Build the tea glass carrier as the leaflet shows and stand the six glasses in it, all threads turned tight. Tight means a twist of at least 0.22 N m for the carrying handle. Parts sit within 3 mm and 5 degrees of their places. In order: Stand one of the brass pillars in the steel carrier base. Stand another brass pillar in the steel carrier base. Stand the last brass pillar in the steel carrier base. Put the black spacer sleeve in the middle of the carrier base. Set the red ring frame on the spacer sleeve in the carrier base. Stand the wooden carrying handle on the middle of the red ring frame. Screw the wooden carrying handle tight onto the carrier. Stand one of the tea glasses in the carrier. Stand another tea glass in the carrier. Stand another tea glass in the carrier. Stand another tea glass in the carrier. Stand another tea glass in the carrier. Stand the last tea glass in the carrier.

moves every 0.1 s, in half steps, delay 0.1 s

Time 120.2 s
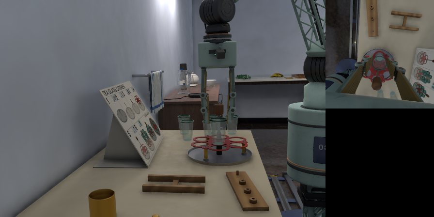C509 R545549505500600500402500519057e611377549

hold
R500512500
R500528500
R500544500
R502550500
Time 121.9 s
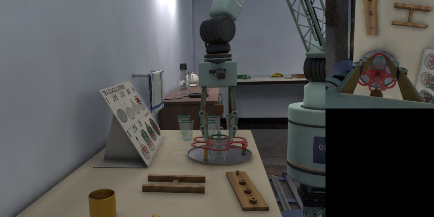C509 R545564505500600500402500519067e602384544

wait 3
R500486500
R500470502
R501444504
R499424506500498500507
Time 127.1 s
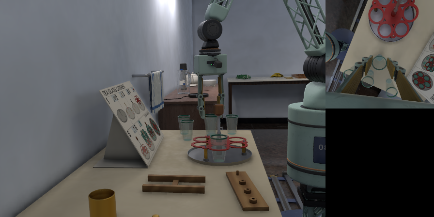C509 R551555573500600500401500483057e613369583

R557474417500470500500
R560478416499470498500
R562480414497470495500
R560482414495470495500
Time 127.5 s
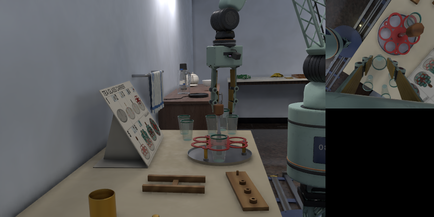C509 R561549557498600502406499465057e623365577

R553482410495468497500
R539480407495468497500
R518480400495468495500
R496482398497470495500
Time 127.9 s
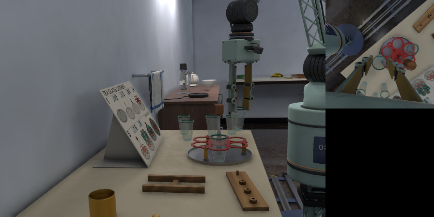C509 R573544535498600502419500442057e633363567

R473484401497472497500
R458488409494476499500
R459506432494482499500
R470524456496488499500
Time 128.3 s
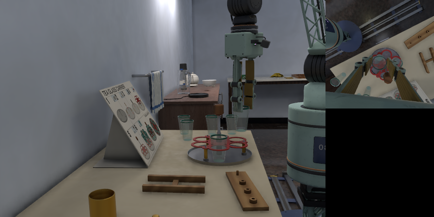C509 R568541517500600502431502428057e629366560

R484532480
R495528495
R498520500
R500514500498500501500
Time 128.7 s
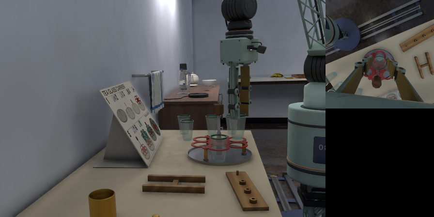C509 R564547511500600501434501424057e622370554

hold
hold
hold
R498514500
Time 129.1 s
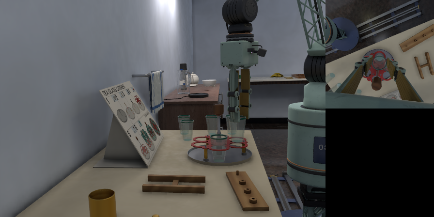C509 R564548511500600500435500424057e622370554

R498528500
R498544500
R502548500
R502546500
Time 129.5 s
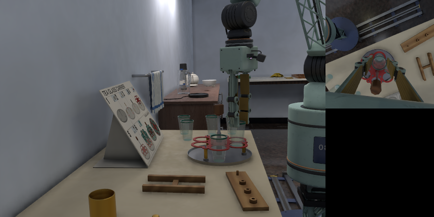C509 R564554511500600500435500424057e618373551

R500534500
R500524500
R500518500
R500508500
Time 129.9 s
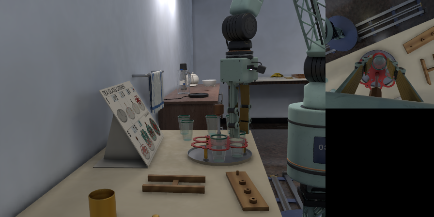C509 R564562511500600500434500424057e613377547

hold
hold
R500502500500500500510
hold
hold
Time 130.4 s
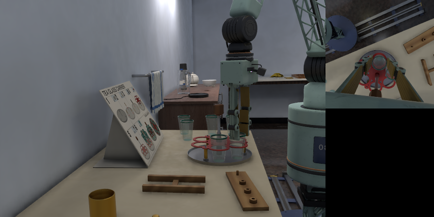C509 R564564511500600500434500424057e612377547

hold
hold
hold
R500486500
R501470504
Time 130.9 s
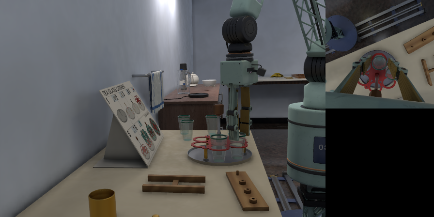C509 R564564511500600500434500424068e612377546

R508456516500496500500
R517456533500492500507
R530470563500486500500
R538490590500480498500
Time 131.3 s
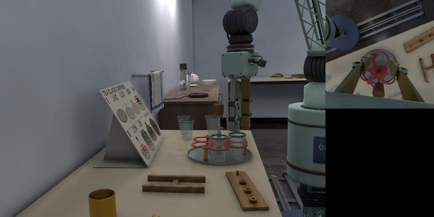C509 R566556515500600500437500423068e618372553

R532500607502476499500
R516500609502472499500
R494498608502466499500
R470500604504464499500
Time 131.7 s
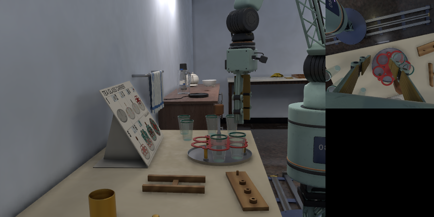C509 R572554539500600498454498411075e623366569

R450500595506464499500
R430500584506464499500
R416500574506464501500
R407502568506464501500
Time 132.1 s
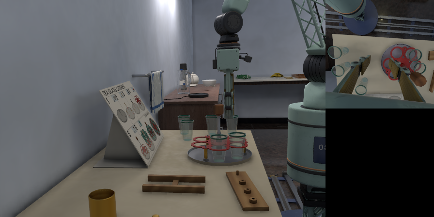C509 R562554556501600498477498403075e618367577

R404502563506464501500
R401502560505466503500
R403500561503466503500
R403500559503466503500
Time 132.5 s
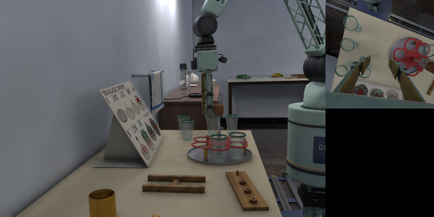C509 R542554570502600498504498400075e606372583

R412504555503470505500
R427506544503474505500
R452514529505484505500
R476522513
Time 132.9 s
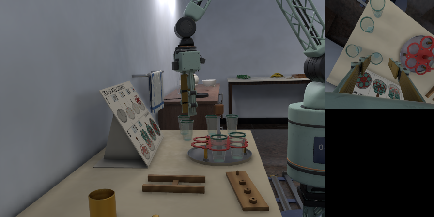C509 R524554582502600498527498404075e596377589

R493520502503498503500
R498514501
R498506500
hold
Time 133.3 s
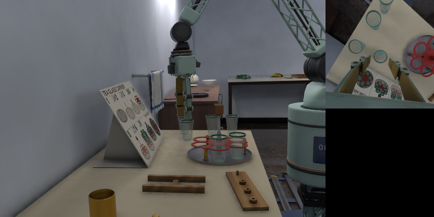C509 R521558584501600500530499405075e592380590

hold
hold
R500508498
R502516499
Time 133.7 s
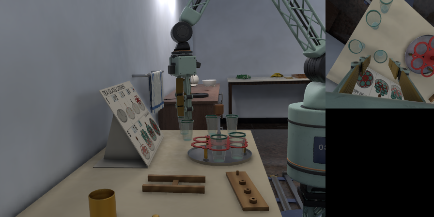C509 R521558584500600500530500405075e592380589

R502522499
R502524499
R500522498
R500516500
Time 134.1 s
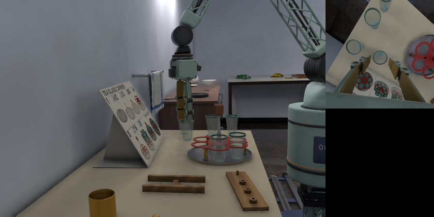C509 R522563583501600500530500405075e589382589

R500508500500500502500
hold
hold
R500498500500500500480
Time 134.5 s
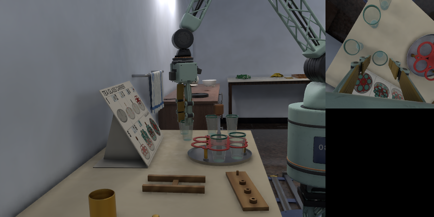C509 R522565583500600500530500405075e588383589

hold
hold
hold
hold
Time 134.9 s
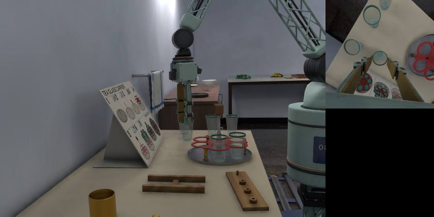C509 R522565583500600500530500405057e588382589

hold
R502500500500500500496
hold
hold
hold
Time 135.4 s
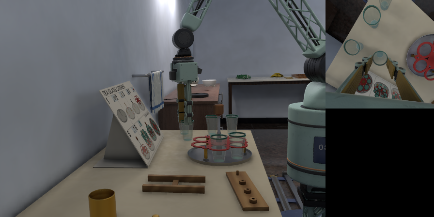C509 R522565583500600500530500405057e588382589

R500488500
R499474498
R501454488
R503444470
R508448440
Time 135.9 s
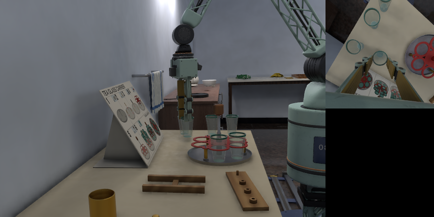C509 R522559582500600500530500405057e592380589

R509462414
R511474398500498498500
R514476394
R512478394496498499500
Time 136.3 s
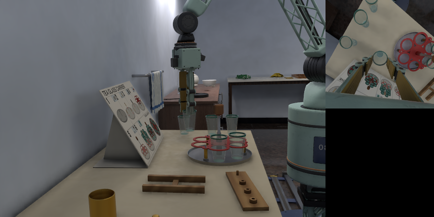C509 R524550565500600502530502405057e599376580

R512478394
R512480394
R514480394496498499500
R512480394
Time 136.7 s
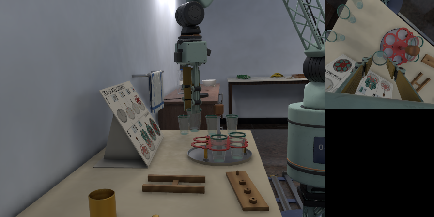C509 R527545543500600502531502405057e604375569

R512484400
R509500420
R507518446494498499500
R503528472
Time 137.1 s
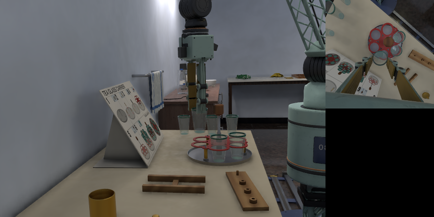C509 R529542522500600503532502405057e606376559

R500528490
R499522498
R500514502
R500504502
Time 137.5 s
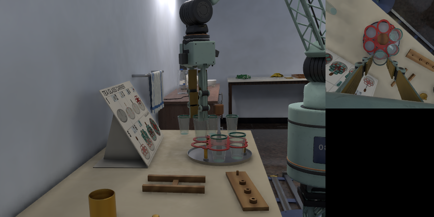C509 R530548518500600500533500406057e602379556

hold
hold
hold
R500514500
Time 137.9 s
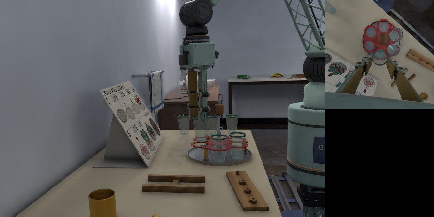C509 R530548518500600500533500406057e602379556

R498528500
R498544500
R500548500
R500546500
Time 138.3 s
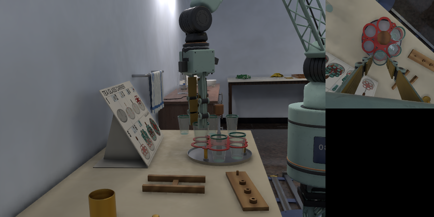C509 R529555518501600500533500406057e599382554

R502534500
R502526500
R500518500
R500508500
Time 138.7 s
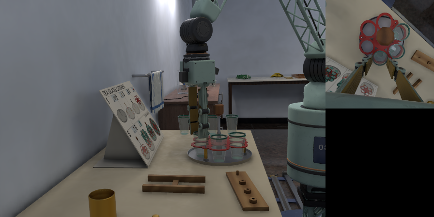C509 R529563518500600500533500406057e594386552

R500502500
hold
hold
R500500500500500500510
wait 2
